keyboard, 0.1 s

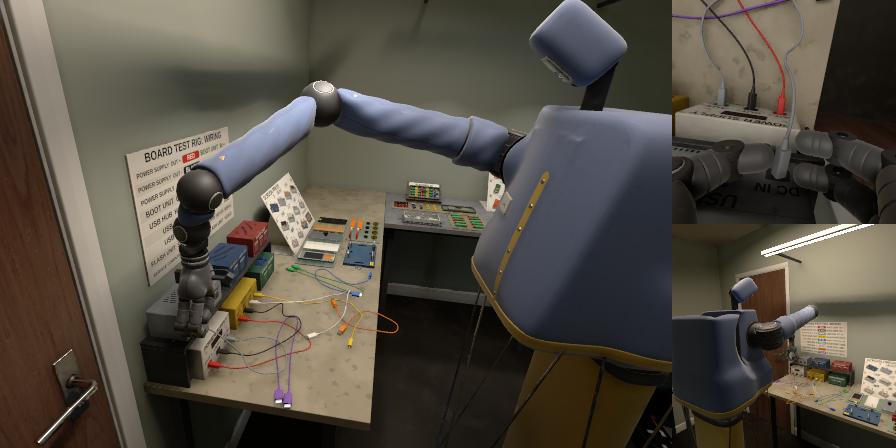R -303 581 704, -2 100 0, -6 0 -100, 16, tips 0 -20 159, 15 18 160, -15 19 160. Base. Camera 739, 2 38 92, 100 -5 0

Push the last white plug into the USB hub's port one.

> d8 r9 s2 e2 l1 x1
